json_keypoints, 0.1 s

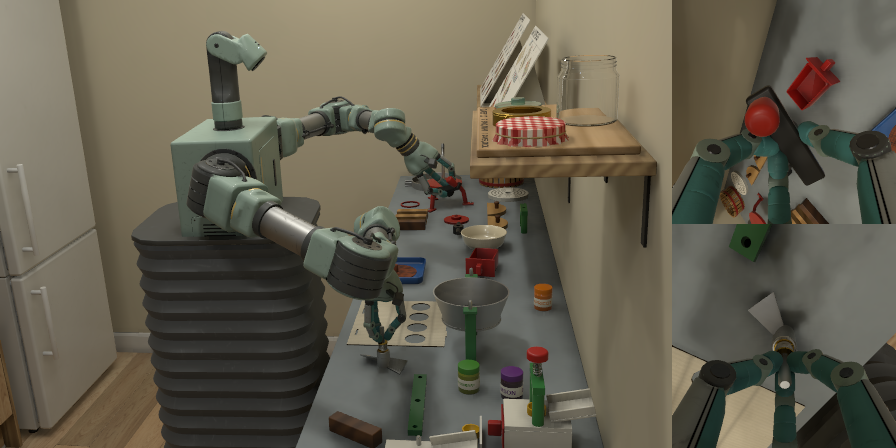R 349 -134 75, 0 0 -100, -100 4 0, 4, tips 0 -10 146, 9 6 146, -7 5 146. L 497 381 255, 59 23 -77, -42 -73 -54, 13, tips 0 22 146, 6 -9 141, -6 -9 141. Base. Camera 474 -1636 800, -13 94 -30, 99 12 -6
{"right": {"points": [349.2, -134.7, 194.6, 360.9, -134.6, 74.6, 337.4, -133.7, 74.7], "thumb": [0.0, -9.9, 146.2], "index": [8.6, 6.4, 146.3], "middle": [-7.0, 5.1, 145.9]}, "left": {"points": [425.9, 353.4, 348.0, 490.3, 368.6, 246.5, 504.0, 392.9, 264.2], "thumb": [0.0, 21.5, 145.7], "index": [5.7, -9.4, 141.3], "middle": [-5.5, -9.4, 141.0]}, "base": [0.0, 0.0, 0.000]}

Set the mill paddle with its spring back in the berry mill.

{"right": {"points": [349.7, -135.0, 213.8, 365.1, -134.9, 93.8, 334.3, -133.8, 93.8], "thumb": [0.0, 9.1, 135.2], "index": [-13.4, -8.3, 129.3], "middle": [13.4, -8.3, 129.5]}, "left": {"points": [425.8, 353.5, 348.0, 488.9, 366.3, 244.8, 505.3, 395.4, 266.1], "thumb": [0.0, -11.5, 124.7], "index": [-18.6, 10.9, 117.5], "middle": [18.1, 10.9, 118.2]}}
